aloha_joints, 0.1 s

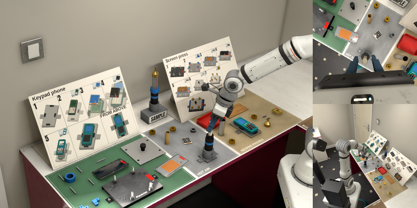R joints 15 0 130 0 32 0, 459 -108 160, 29 -8 -95, -26 -97 0, 40. Torso joints 434. Base. Camera 657 1407 1223, 1 -84 -54, -100 -3 3
[0.266, 0.003, 2.273, 0.005, 0.556, -0.007, 0.37, 0.434, 0.000, 0.000, 0.000]

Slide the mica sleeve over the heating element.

[0.276, 0.019, 2.188, 0.006, 0.625, -0.009, 0.37, 0.434, 0.000, 0.000, 0.000]
